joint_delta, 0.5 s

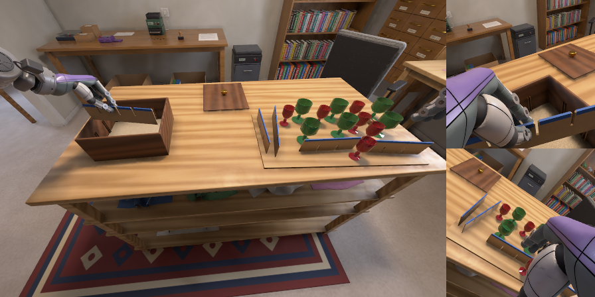R joints 89 112 -32 137 -81 70 -145, 345 -340 290, 0 0 -100, 100 0 0, 96, tips 15 -12 123, 21 106 124, 4 106 125, -13 107 122. L joints 103 65 -69 73 106 -53 3, 619 356 163, 2 -44 -90, -100 7 -5, 0, tips 15 -38 124, 24 -51 126, 6 -52 126, -10 -37 62. Torso joints 399. Base. Head 0 48. Camera 176 0 457, 67 0 -74, 0 -100 0

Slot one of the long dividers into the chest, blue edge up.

L473543461605365605719500t501491497i499504499m499505498r500500500
